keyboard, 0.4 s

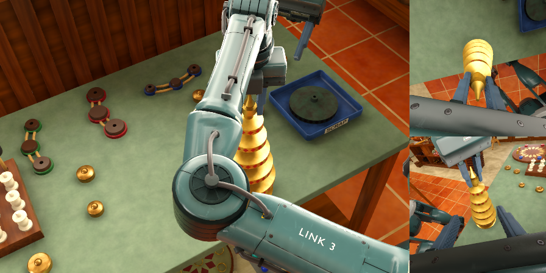R 112 605 719, -37 50 -78, -90 0 43, 70. L 49 629 588, 0 100 0, 100 0 2, 26. Base. Camera 891, -4 77 64, 100 5 0

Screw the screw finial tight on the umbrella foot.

L> z15
